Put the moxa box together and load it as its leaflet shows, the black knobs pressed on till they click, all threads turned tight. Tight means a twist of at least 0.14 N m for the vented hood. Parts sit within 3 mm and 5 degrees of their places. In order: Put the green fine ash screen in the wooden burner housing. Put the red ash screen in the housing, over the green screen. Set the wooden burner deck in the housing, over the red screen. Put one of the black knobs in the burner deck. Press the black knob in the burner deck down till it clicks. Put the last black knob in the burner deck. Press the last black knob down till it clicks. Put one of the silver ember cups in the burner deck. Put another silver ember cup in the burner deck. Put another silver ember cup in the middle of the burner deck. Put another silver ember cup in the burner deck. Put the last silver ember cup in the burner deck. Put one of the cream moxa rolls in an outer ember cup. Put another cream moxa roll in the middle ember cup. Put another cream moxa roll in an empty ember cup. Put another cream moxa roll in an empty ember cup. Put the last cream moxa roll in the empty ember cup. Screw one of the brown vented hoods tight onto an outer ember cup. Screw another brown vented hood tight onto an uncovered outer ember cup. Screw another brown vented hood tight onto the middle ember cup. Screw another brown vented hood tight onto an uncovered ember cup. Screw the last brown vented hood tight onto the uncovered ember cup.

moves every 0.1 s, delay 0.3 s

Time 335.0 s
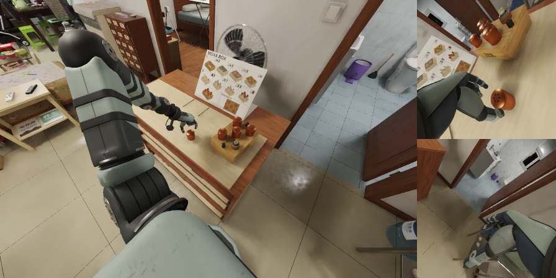C552 R635578207500600500571500570081t513490603i518589604m503590605r489590602e571501215 L477630371500600500409500459036t513494604i513427605m505464562r492466555e442525327 E543552

L499509499
hold
hold
hold
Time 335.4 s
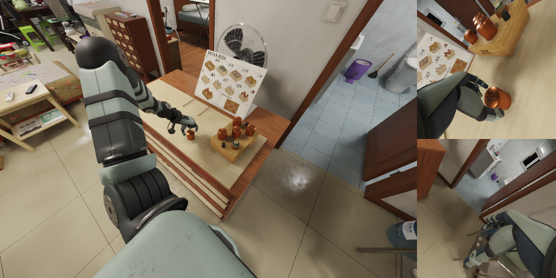C552 R635578207500600500571500570081t513490603i518589604m503590605r489590602e570501215 L477636371500600499409500459036t513494604i513427605m505464562r492466555e444529330 E543552

hold
hold
hold
L500499498
hold
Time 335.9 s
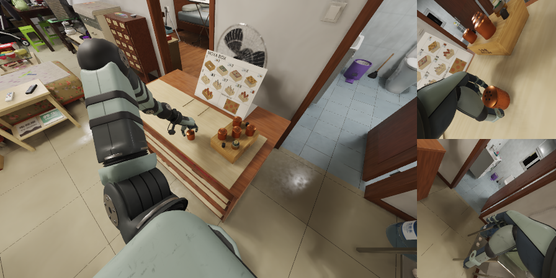C552 R635578207500600500571500570081t513490603i518589604m503590605r489590602e570501215 L477637371500600500409500459036t513494604i513427605m505464562r492466555e444529330 E543552

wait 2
L500499499t500496500i500504500
Lt500495500i500506500
L501499499i500506500
Lt500496500i500505500
L500499499t500496500i500505500
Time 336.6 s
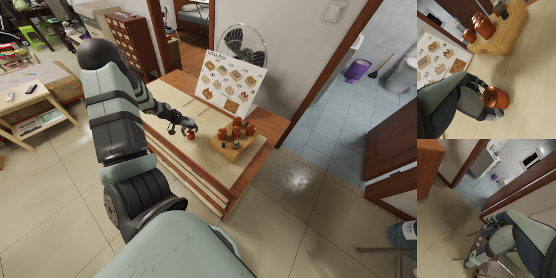C552 R635578207500600500571500570081t513490603i518589604m503590605r489590602e570501215 L477636371500600500409500459031t513491604i513431605m505464562r492466555e444529330 E543552

Li500505500
Lt499499500i500502500
Lt500495500i501505500m500500498r500500498
L500493499501499500500m500500497
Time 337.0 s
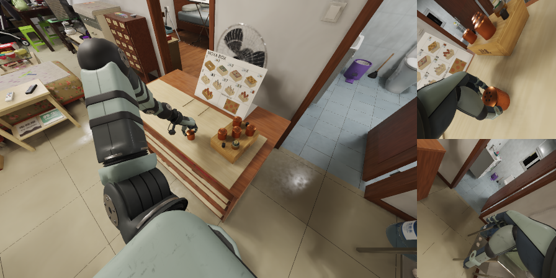C552 R635578207500600500571500570081t513490603i518589604m503590605r489590602e570501215 L477636371500600500409500459027t513489605i513435605m505464562r492466555e444529330 E543552

L502482498t500493499i500506499r500500497
L510471494500496500500m500500497
L522464487500492500500i500506499r500500498
L531461483500489500500m500500497r500500498e532463476
